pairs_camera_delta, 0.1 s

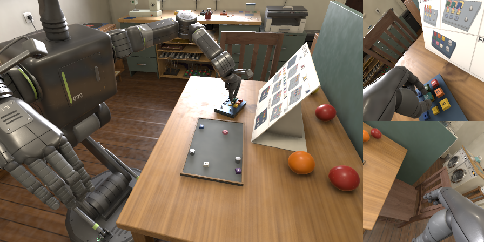R -198 87 349, 4 80 60, 87 27 -42, 96, tips 15 -12 123, 21 106 124, 4 106 125, -13 107 122, -28 104 102. L 239 -110 984, 4 80 60, -59 50 -63, 4, tips 15 -33 124, 16 -60 126, 7 -44 72, -10 -40 63, -21 -39 57. Camera 560, -4 -80 -60

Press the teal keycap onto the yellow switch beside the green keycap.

R: position x=+0 y=+0 z=+0 rotation rx=+0.1 ry=+0.0 rz=+0.0 | L: position x=+0 y=+4 z=+3 rotation rx=+0.0 ry=-0.4 rz=-0.3 grip=-4 thumb thumb_x=+0 thumb_y=-2 thumb_z=-1 index index_x=+0 index_y=+2 index_z=-1 middle middle_x=+0 middle_y=+0 middle_z=+0 ring ring_x=+0 ring_y=+0 ring_z=+0 little little_x=+1 little_y=+0 little_z=+1
